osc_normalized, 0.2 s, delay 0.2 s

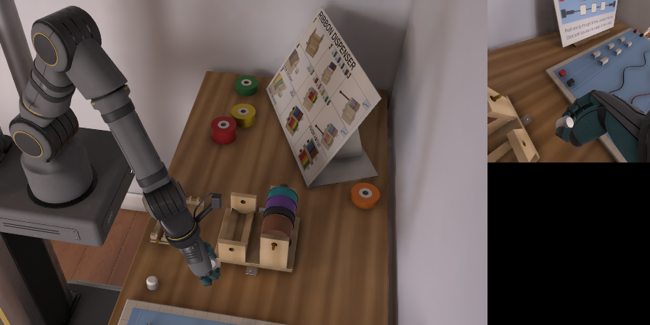R 419 -109 88, 17 55 -82, 32 -81 -49, 15, tips 13 27 104, 17 55 105, 3 55 105. Base. Camera 599 -746 1024, -13 70 -70, 98 18 0

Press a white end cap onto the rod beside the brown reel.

[0.095, 0.019, 0.005, 0.194, -0.083, 0.083, 0.98, -0.003, 0.007, -0.006, 0.002, -0.006, 0.000, 0.000, 0.000, 0.000, 0.000, 0.000, 0.000]
